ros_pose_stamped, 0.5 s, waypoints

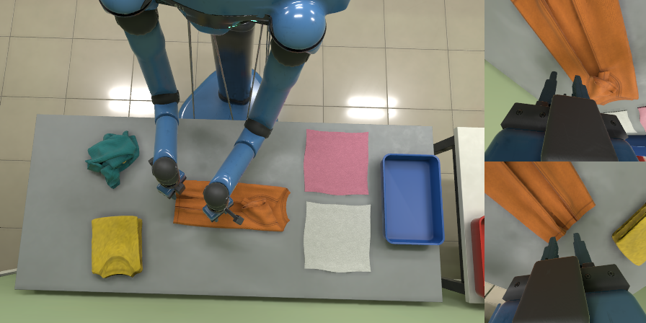R 507 -73 101, 21 4 -98, 90 -38 18, 33. L 553 100 119, 22 4 -97, -79 60 -15, 33. Base. Camera 577 180 1452, -17 -3 -99, -21 98 1
right_pose: {position: {x: 0.5072, y: -0.0726, z: 0.1013}, orientation: {x: 0.826, y: 0.553, z: 0.101, w: 0.043}}
right_gripper: {position: 0.0328}
left_pose: {position: {x: 0.5534, y: 0.0998, z: 0.1188}, orientation: {x: -0.446, y: 0.888, z: -0.032, w: 0.107}}
left_gripper: {position: 0.0330}
base: {forward: 0.0000, left: 0.0000, turn_left: 0.000}

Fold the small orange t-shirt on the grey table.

right_pose: {position: {x: 0.4880, y: -0.0741, z: 0.0885}, orientation: {x: 0.949, y: 0.292, z: 0.122, w: 0.015}}
left_pose: {position: {x: 0.5818, y: 0.0151, z: 0.0933}, orientation: {x: -0.243, y: 0.969, z: -0.001, w: 0.040}}
base: {forward: 0.0000, left: 0.0001, turn_left: 0.000}
